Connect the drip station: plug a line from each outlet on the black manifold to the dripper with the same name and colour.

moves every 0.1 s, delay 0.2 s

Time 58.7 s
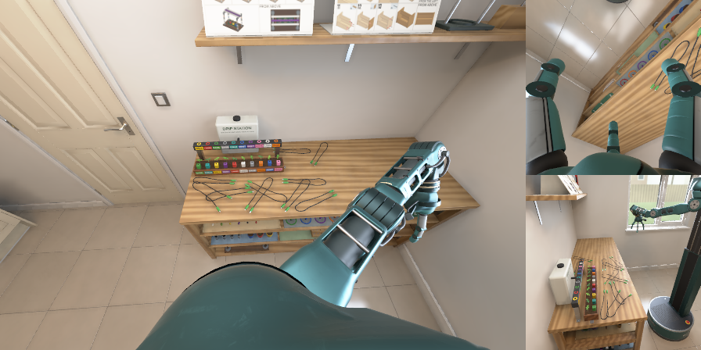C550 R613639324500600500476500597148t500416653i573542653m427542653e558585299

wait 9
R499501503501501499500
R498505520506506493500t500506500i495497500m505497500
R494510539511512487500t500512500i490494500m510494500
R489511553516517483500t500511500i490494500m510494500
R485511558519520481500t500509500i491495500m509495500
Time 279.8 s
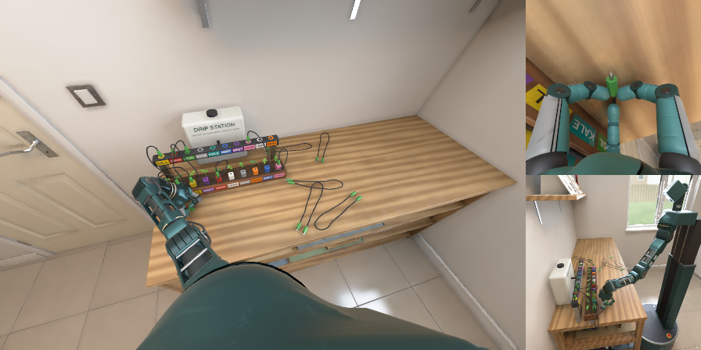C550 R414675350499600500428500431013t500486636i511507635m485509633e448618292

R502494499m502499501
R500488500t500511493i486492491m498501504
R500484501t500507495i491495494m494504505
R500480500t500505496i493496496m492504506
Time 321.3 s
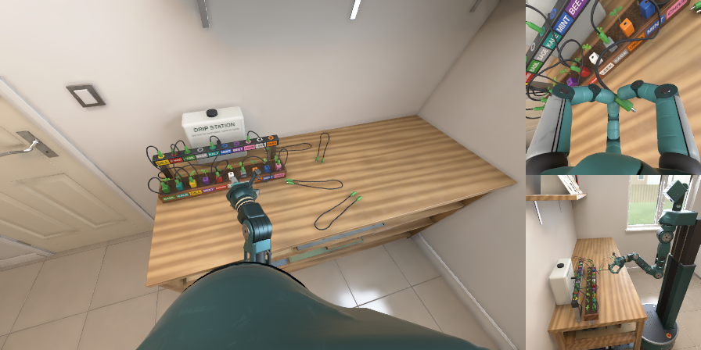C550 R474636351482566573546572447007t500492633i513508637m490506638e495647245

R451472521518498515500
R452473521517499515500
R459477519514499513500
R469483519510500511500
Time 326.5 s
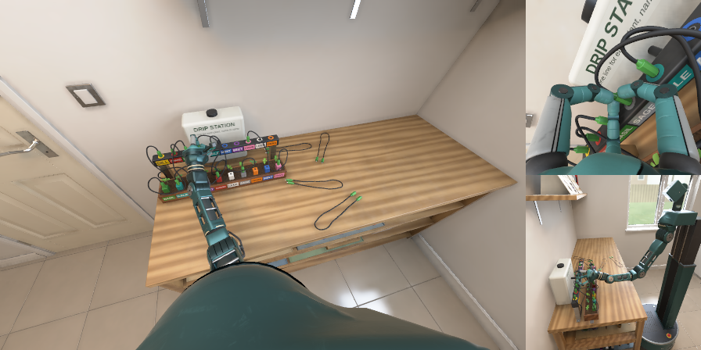C550 R426627405480521596507598480010t500490632i514508639m489507639e471632289

Rt500489506m494504500
Rt500491505i501500500m495503501
R500499501t500491505
R500497498
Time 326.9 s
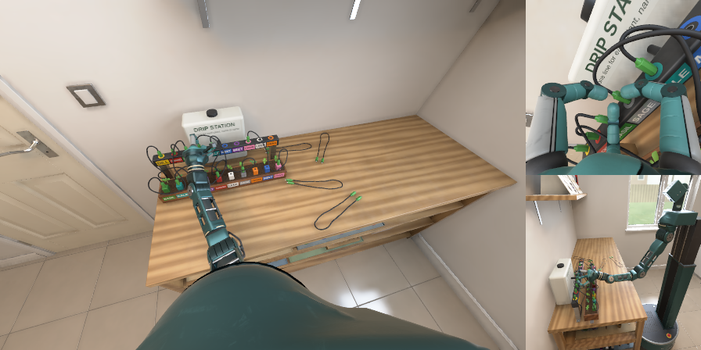C550 R426627405480521596507598480022t500482634i518510636m483510635e471632289

R501495494t500492505m496502502
R503491488t500494504
R504488481m501499501
R505486475t500504498m503498500
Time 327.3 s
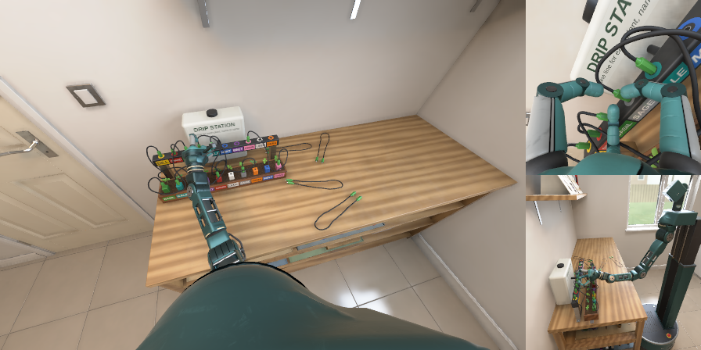C550 R426626402480521596507598480030t500474639i518510636m480512636e472633287

R506484472t500506497
R506485472t500506497
R506487475
R504492485
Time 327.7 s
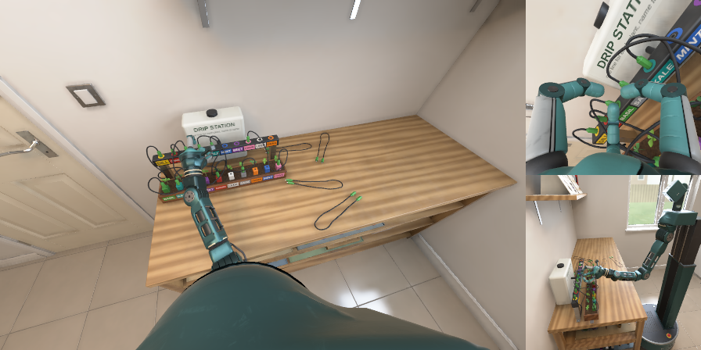C550 R429619392480521596507598480026t500477637i518510636m482510636e475638280

hold
R500500500
hold
R501500497
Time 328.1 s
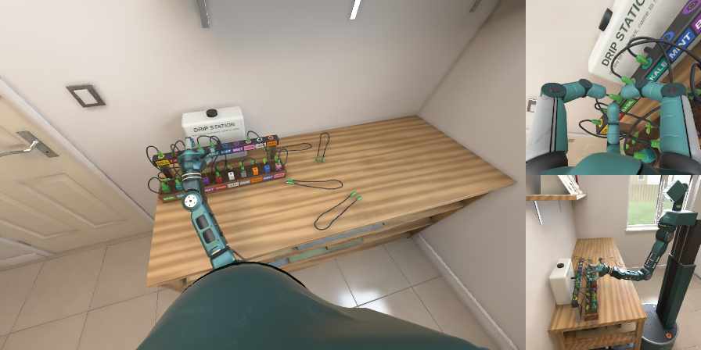C550 R430617387480521596507598480025t500479636i518510636m482510636e477641275

R505499482501501501500
R509500464502501501500
R512500452503501501500
R514499448502502501500
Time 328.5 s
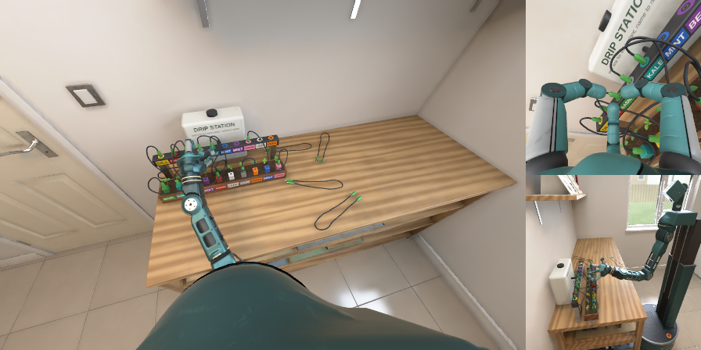C551 R431617381480520596506598480024t500479636i518510636m482510636e478642272

R514500447501503501500
R514500447500502500500
R514500447499500500500
R514500448498499499500
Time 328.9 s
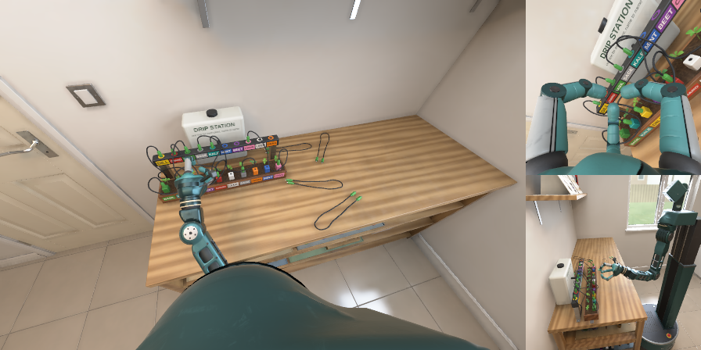C550 R437617360483518597504598483024t500479636i518510636m482510636e487646256

R513500455498498499500
R510499465499497499500
R505500481
R501500494
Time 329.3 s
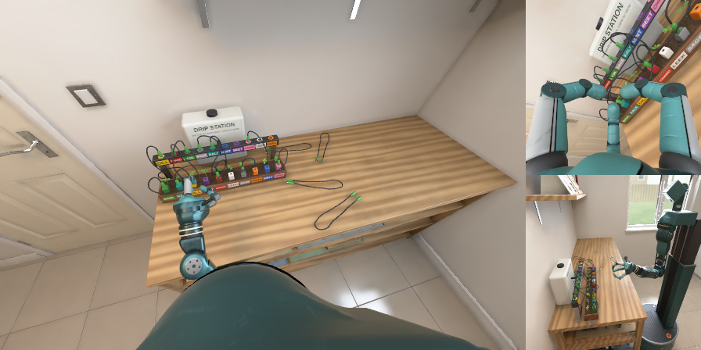C550 R442616339481521596506598480024t500479636i518510636m482510636e500647242

hold
R500500501499500500500
hold
hold
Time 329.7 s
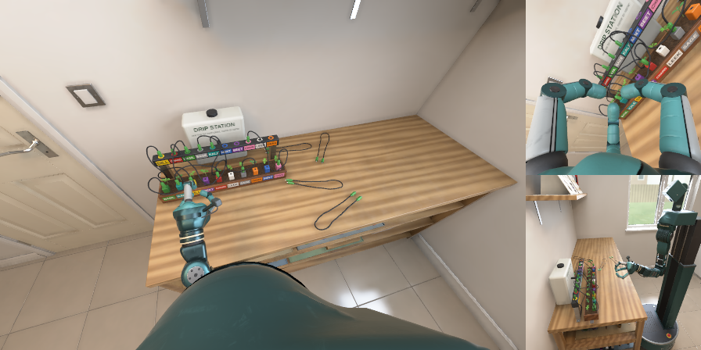C550 R443616336480521596507598480024t500479636i518510636m482510636e504647239

hold
B500500497
B499500491
B499500482
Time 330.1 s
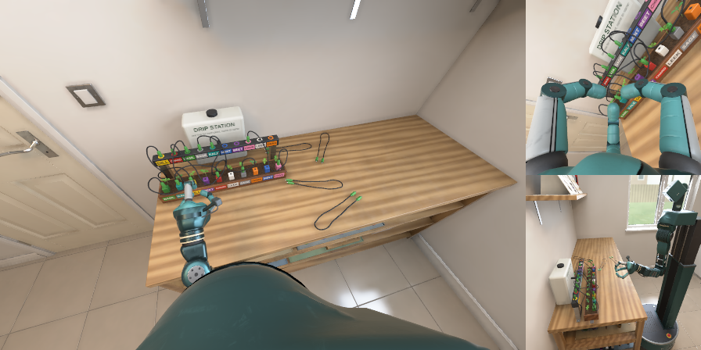C550 R443616336480521596507598480024t500479636i518510636m482510636e504647239

B498500475
B498500469
B497500463
B497500456
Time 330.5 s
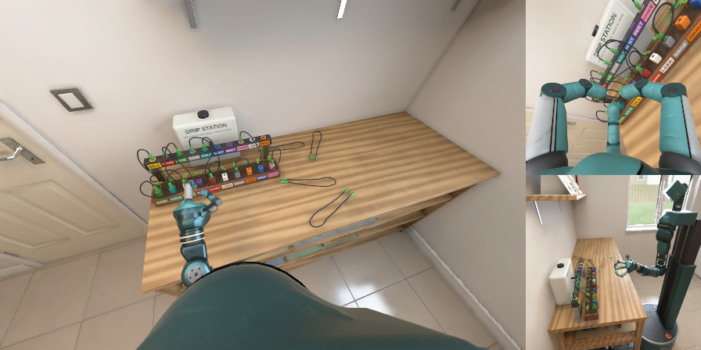C550 R443616336480521596507598479024t500479636i518510636m482510636e503647239

R501500500 B497500450
R501500500 B497500445
B496500440
B495500435
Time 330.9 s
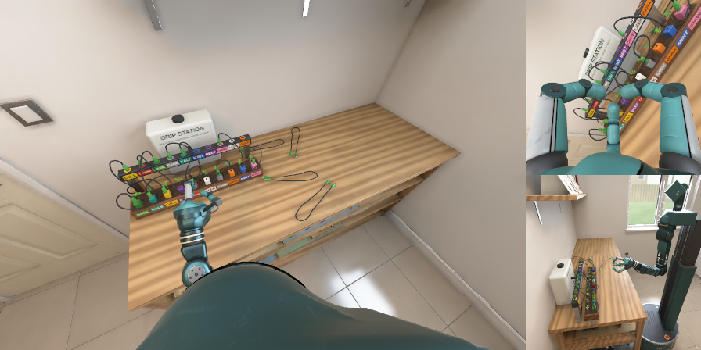C550 R443616336480521596507598480024t500479636i518510636m482510636e503647239

B495500430
B495500426
B495500423
B495500421
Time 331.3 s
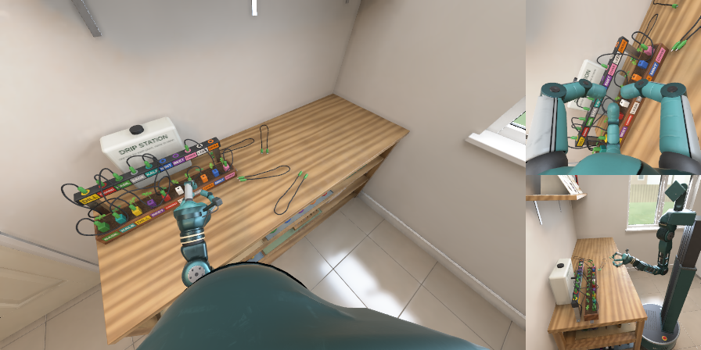C550 R443616336480521596507598480024t500479636i518510636m482510636e503647240

B494501418
R501500500 B494501415
B494501415
B495501414
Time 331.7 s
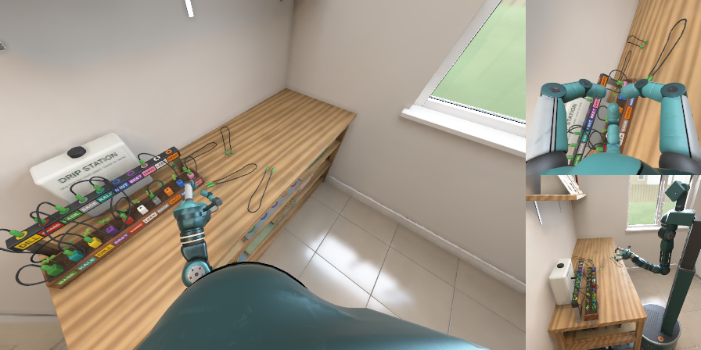C551 R443616336480522596507598479024t500479636i518510636m482510636e503647239

B494501414
B494501414
B494501416
B495501418
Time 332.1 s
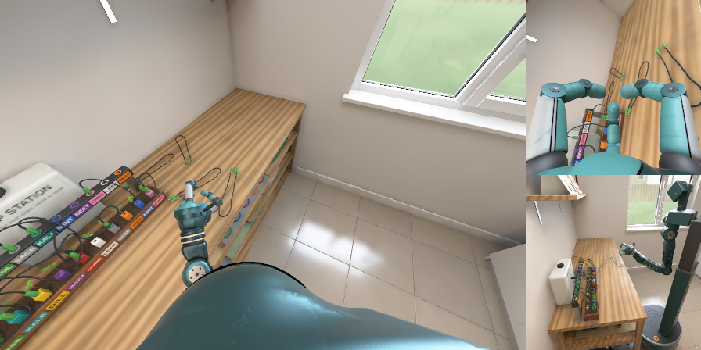C551 R444616336480522596507598479024t500479636i518510636m482510636e503647239

B495501420
B495501423
B495501427
B495501430
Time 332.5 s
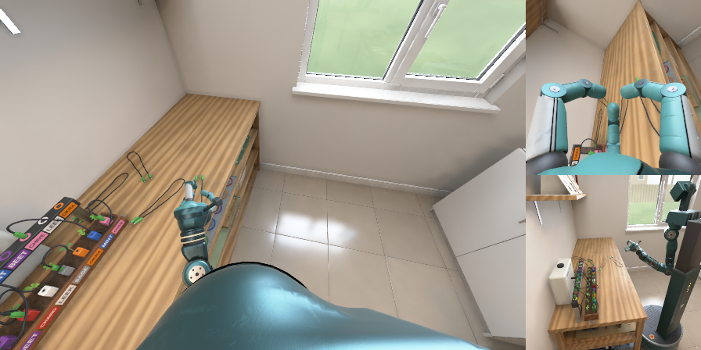C550 R444616336480521596507598479024t500479636i518510636m482510636e503647239

B496501434
R499500500 B496501439
B497501444
B497501450
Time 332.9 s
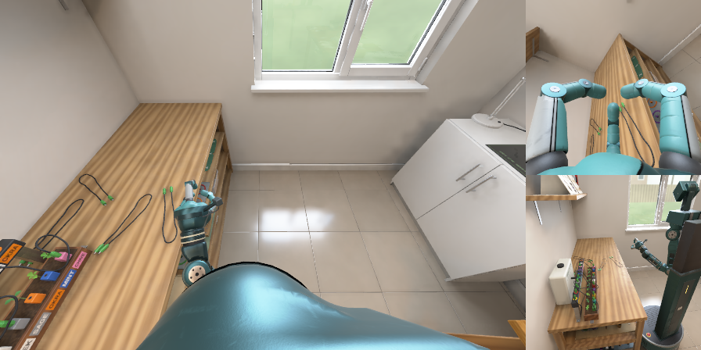C550 R444616336480521596507598480024t500479636i518510636m482510636e503647239

B497501456
B497501462
B498501469
B499501475
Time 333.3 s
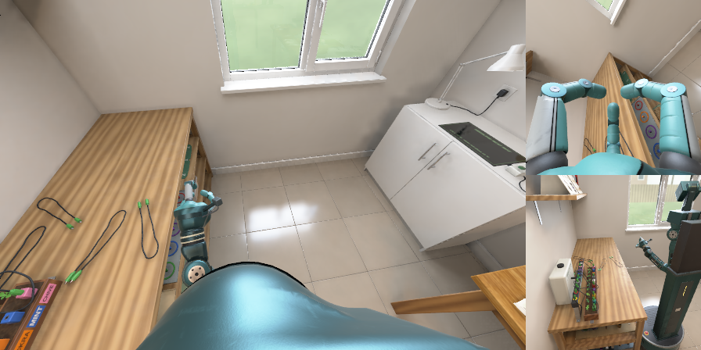C550 R443617336480521596507598479024t500479636i518510636m482510636e504647239

R499500500 B499501482
B500501489
R499500499 B501501496
B509501499
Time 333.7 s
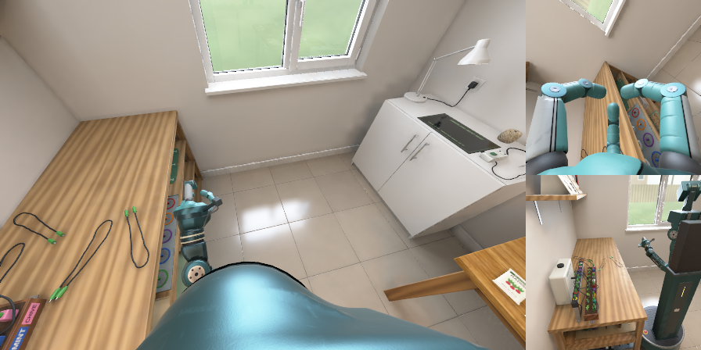C550 R443616336480521596507598479024t500479636i518510636m482510636e504647239

B521501499
B535500495
B547500490
B556499491
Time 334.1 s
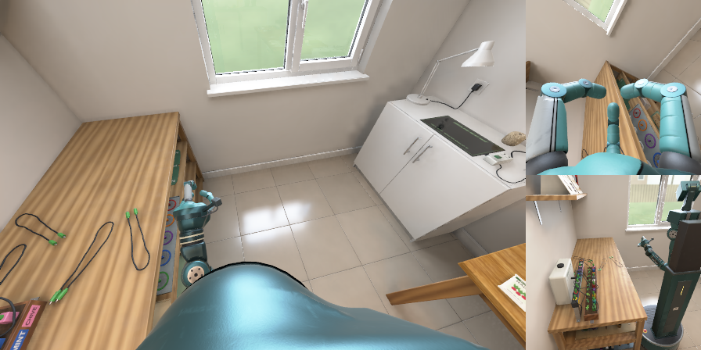C550 R443616336480521596507598480024t500479636i518510636m482510636e504647239

B561499493
R500500501 B562499493
B560499495
B555499495
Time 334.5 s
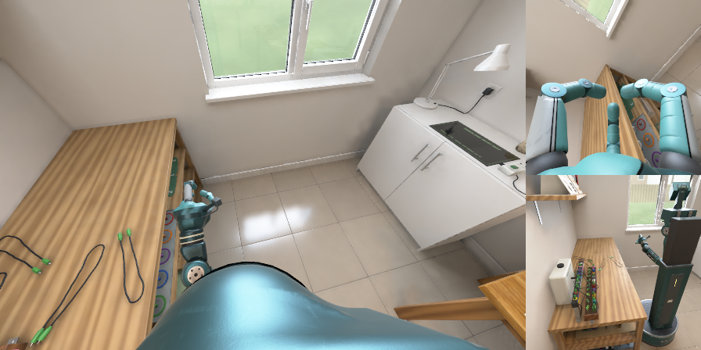C551 R443617336480522596507598479024t500479636i518510636m482510636e505647236

B545499496
B534499496
B521499497
hold
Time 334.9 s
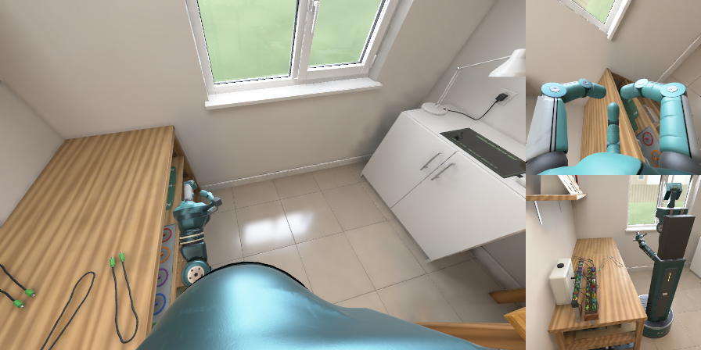C551 R443617335480522595507598479024t500479636i518510636m482510636e504647236

B501499505
B499499513
B501499521
B502499528
